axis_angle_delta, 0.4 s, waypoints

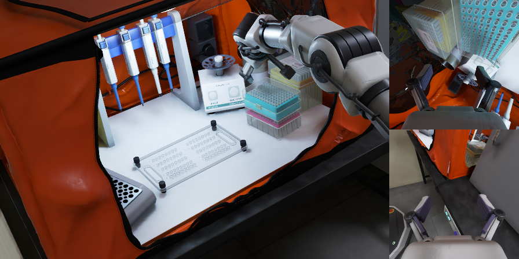R 553 -283 99, 52 77 -36, 85 -48 21, 96. L 842 54 154, 54 -47 -70, 9 86 -50, 91. Camera -154 754 758, 76 -37 -54, -51 -85 -15

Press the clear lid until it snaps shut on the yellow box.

right position: 0.0 0.0 0.0; rotation: -0.25 0.97 0.02 0.1
left position: -2.5 7.9 -0.9; rotation: -0.63 0.07 0.77 0.6; gripper: 9.6
